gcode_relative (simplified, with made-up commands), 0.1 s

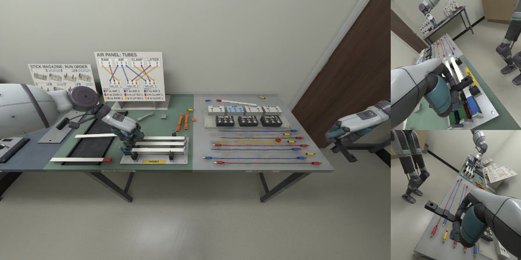R 546 -613 973, -1 0 -100, 4 100 0, 4, tips 25 40 133, 27 74 134, 9 56 79. L 585 302 928, 0 1 -100, 1 100 1, 4, tips 24 -41 132, 27 -75 134, 9 -56 78. Base. Head 0 48. Camera 198 0 1434, 67 0 -74, 0 -100 0

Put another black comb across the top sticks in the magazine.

T1 G91 G1 X0.0 Y0.0 Z0.0 A0.0 B0.0 C0.0 S0.0
T2 G91 G1 X0.2 Y0.0 Z-1.0 A0.0 B-0.5 C0.0 S0.5
